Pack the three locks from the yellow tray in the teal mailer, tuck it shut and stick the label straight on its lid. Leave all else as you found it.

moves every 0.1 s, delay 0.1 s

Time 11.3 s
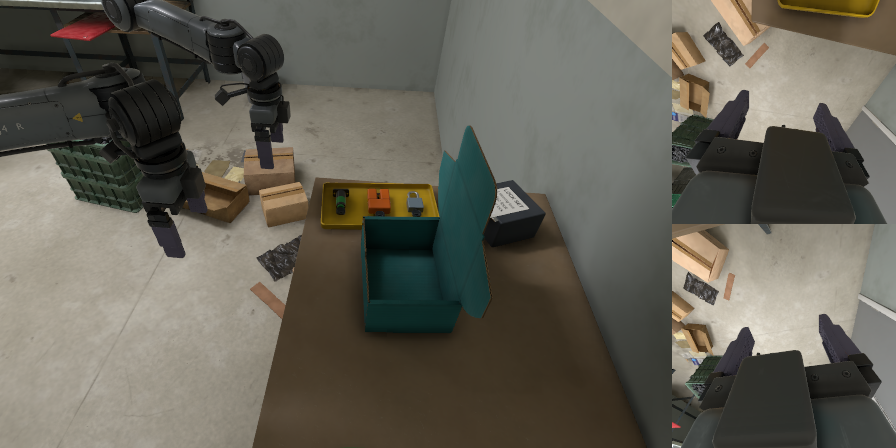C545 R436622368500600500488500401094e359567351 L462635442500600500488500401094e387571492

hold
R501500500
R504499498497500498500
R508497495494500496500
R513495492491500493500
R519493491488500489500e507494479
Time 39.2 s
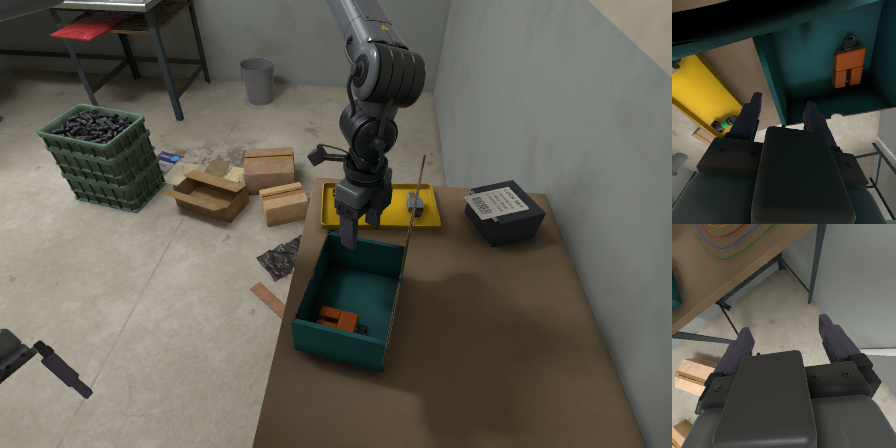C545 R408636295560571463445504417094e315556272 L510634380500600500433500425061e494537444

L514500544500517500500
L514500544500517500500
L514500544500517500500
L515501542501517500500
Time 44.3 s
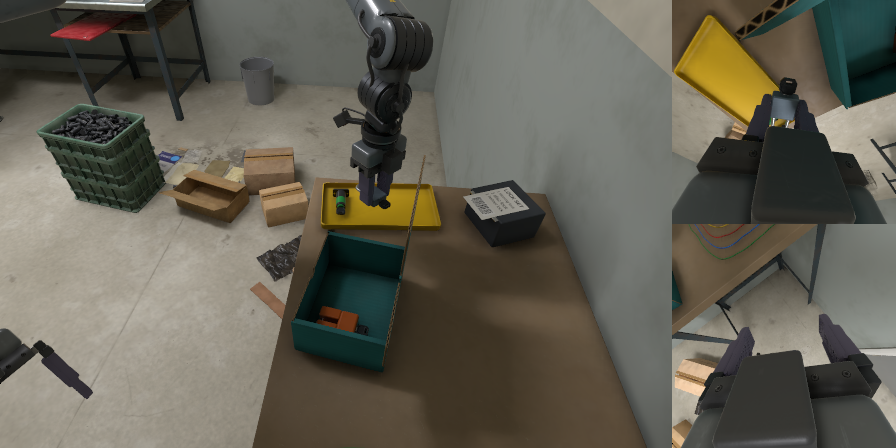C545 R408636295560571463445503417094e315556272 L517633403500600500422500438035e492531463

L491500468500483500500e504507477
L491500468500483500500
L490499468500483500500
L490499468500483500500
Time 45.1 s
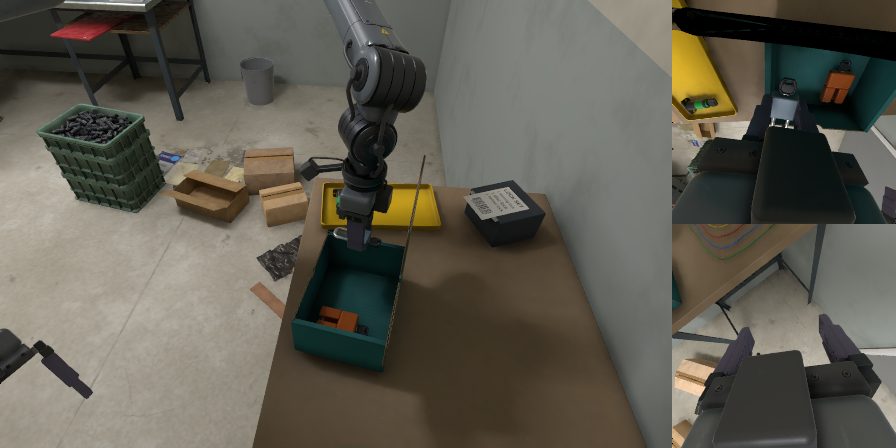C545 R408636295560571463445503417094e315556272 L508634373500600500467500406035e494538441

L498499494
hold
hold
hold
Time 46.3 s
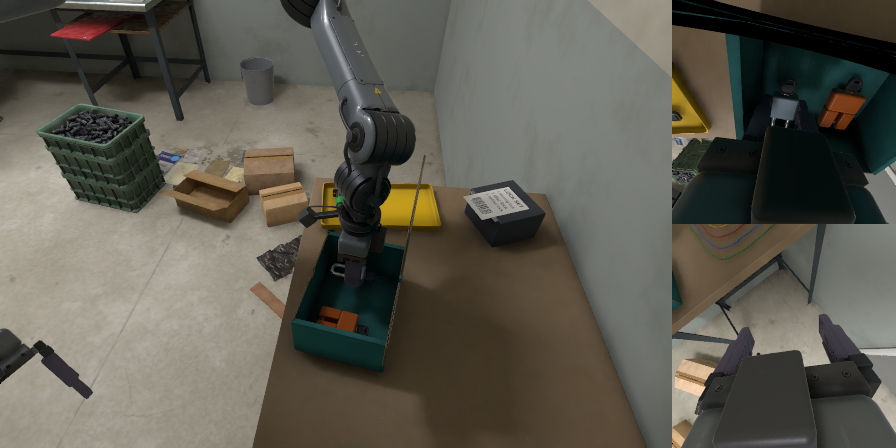C545 R408636295560571463445503417094e315556272 L507655370499600500473500404035e489547431

L500515500
L500508500
hold
hold
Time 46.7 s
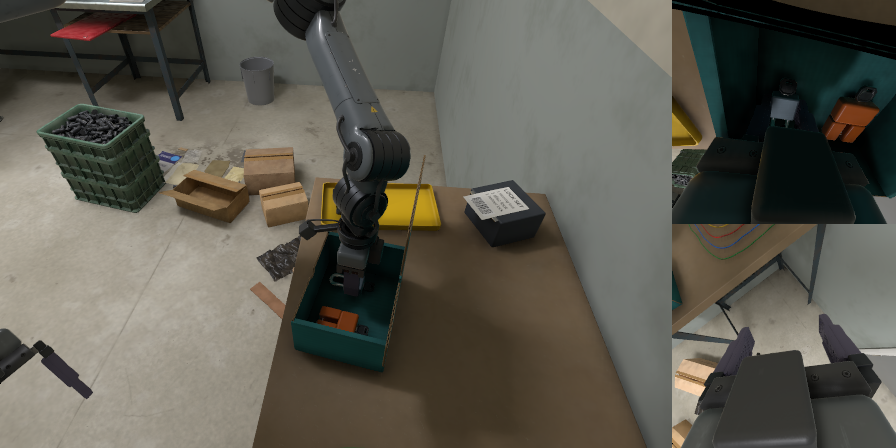C545 R408636295560571463445503417094e315556272 L507661370500600500473500404035e487551429

L500499501500500500510
L500499500500500500509
L501500500
hold
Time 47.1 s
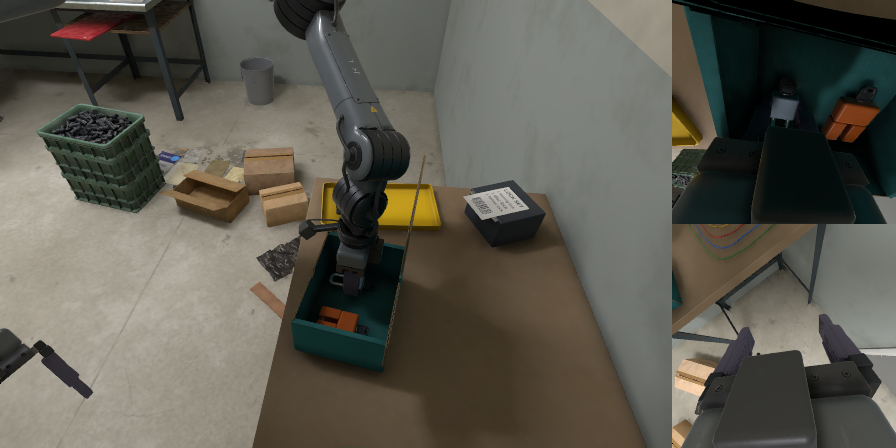C545 R408636295560571463445503417094e315556272 L507661370500600500473500404035e487551429

hold
hold
L500496500
L500478500
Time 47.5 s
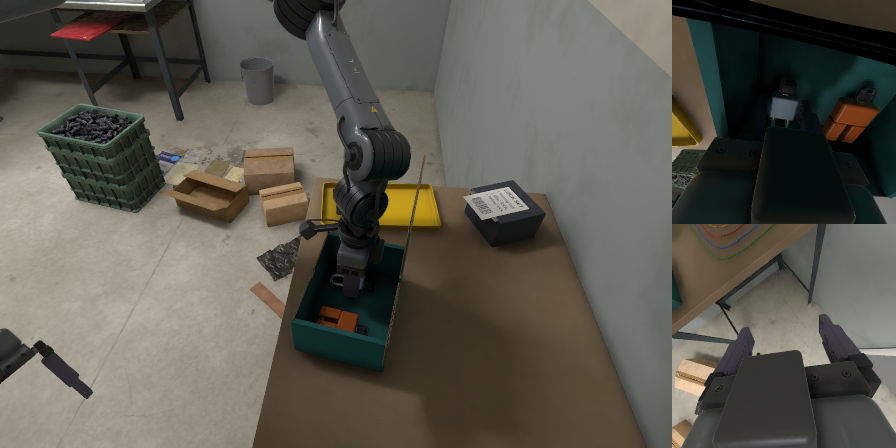C545 R408636295560571463445503417094e315556272 L507661370500600500473500404044e487551429

L500459500e512480515
L501450500e513476515
L500451502500501500500e510479516
L499461512500506500500e508481521
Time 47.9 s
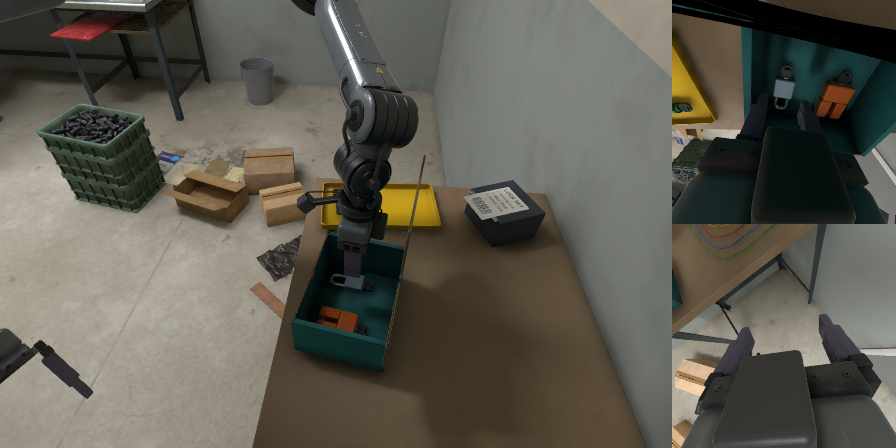C545 R409636295560571463445504417094e315556272 L507642370500600500473500404044e491544434

L498471524501511500500
L498483532501515500500
L499493532500517501500
L499501531500517501500
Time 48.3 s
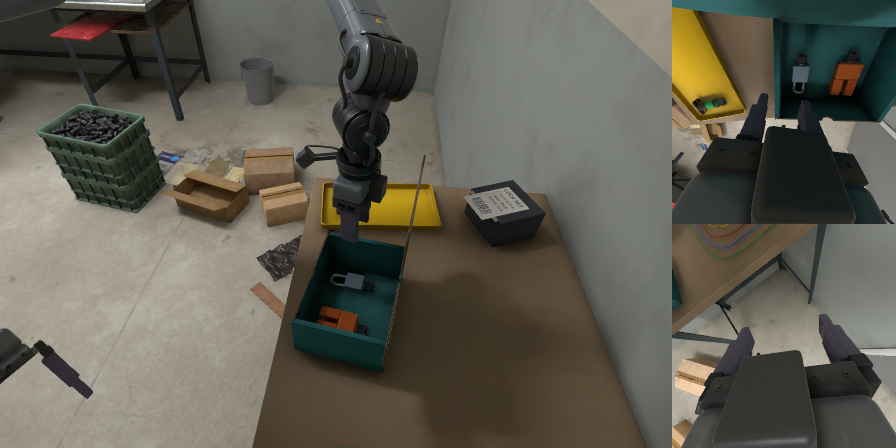C545 R409636295560571463445504417094e315556272 L507631381501600500455500410044e494536446

L500505530500517500500
L501508528500517500500
L502510527500517500500
L501511526500517500500
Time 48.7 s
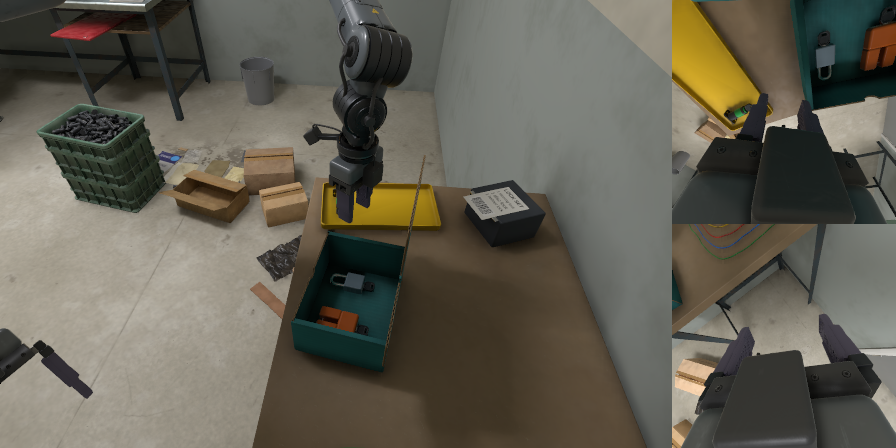C545 R408636295560571463445504417094e315556272 L507634394500600500433500425044e492534458

L500511526500517500500
L498510525500517500500
L497509525500517500500
L496508525500517500500
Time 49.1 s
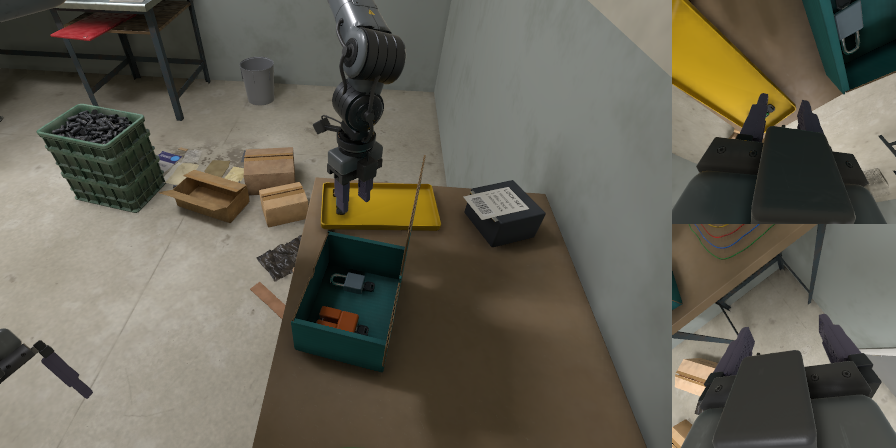C545 R408636295560571463445504417094e315556272 L507639405500600500416500445044e490533466

L495508525500517500500
L494507524500518500500e495492515
L494507523500518500500
L494507523500517500500
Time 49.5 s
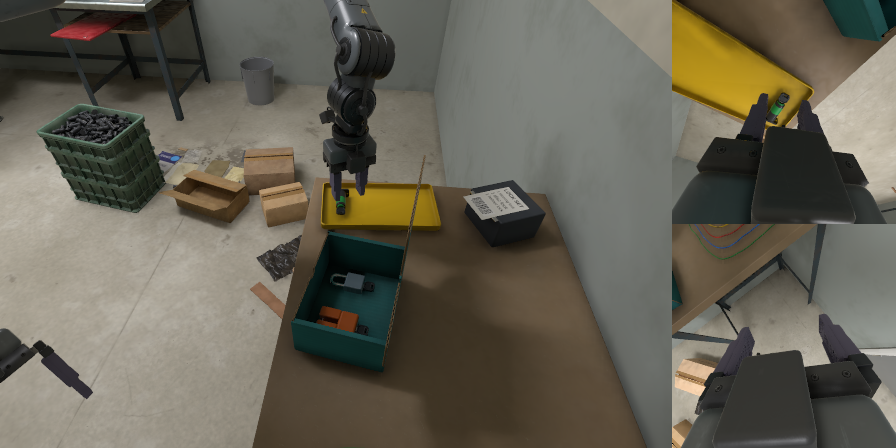C545 R408636295560571463445504417094e315556272 L505642415500600500406500467044e487530474

L493507525500517500500
L494507525500517500500
L494506522500516500500
L496504513500510500500
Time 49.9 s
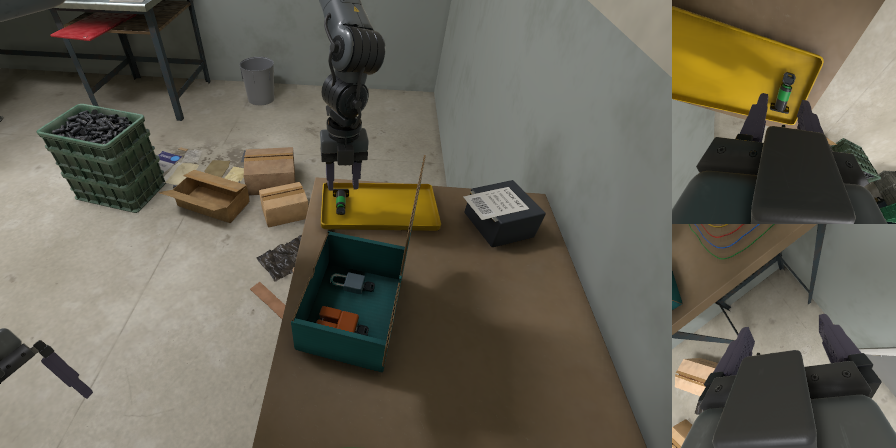C545 R408636295560571463445504417094e315556272 L502645427500600500400500496044e484528480

hold
hold
hold
L500514500500500500503
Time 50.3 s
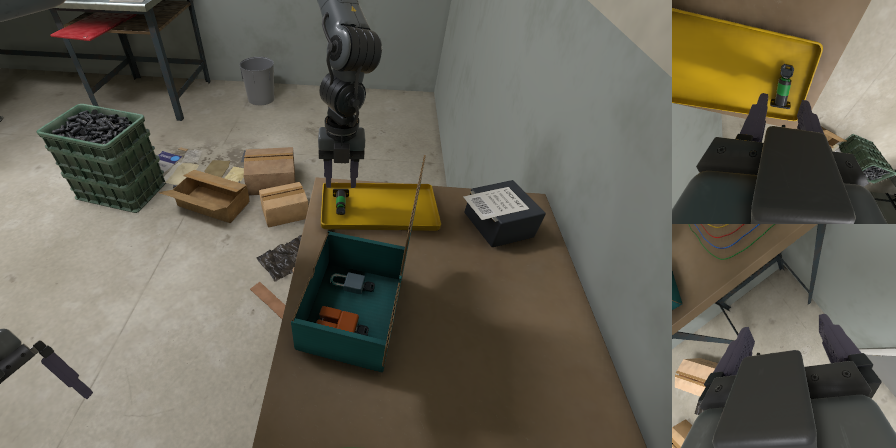C545 R408636295560571463445503417094e315556272 L501646429500600500400500502044e483527482

L500527500
L499530500
L500525500
L500519500
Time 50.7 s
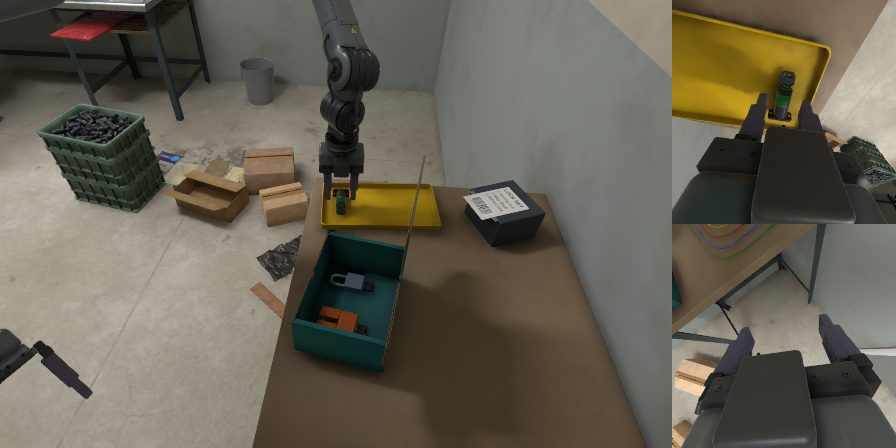C545 R408636295560571463445503417094e315556272 L501656429500600500400500502047e484532479

L500513500
L500506500
hold
hold
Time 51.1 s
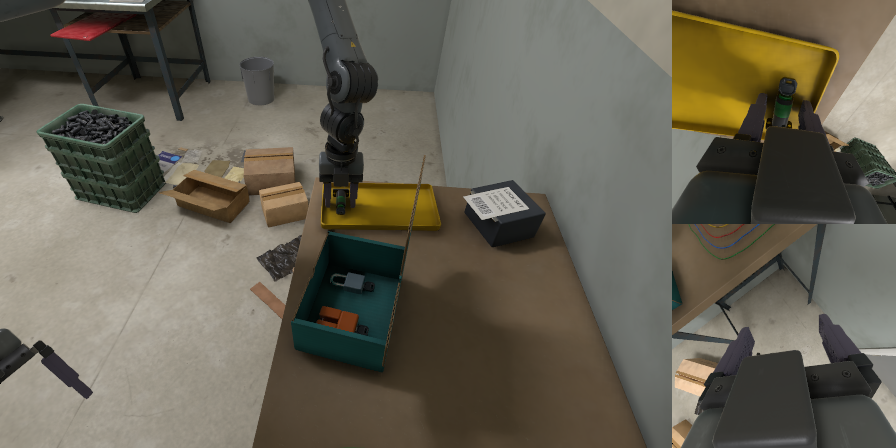C545 R408636295560571463445503417094e315556272 L501661429500600500400500502047e484536476

R500500500500500500460 L500500500500500500460
R500500500500500500460 L500500500500500500460
R500500500500500500460 L500500500500500500460
hold
R500500500500500500460 L500500500500500500465
R500500500500500500460
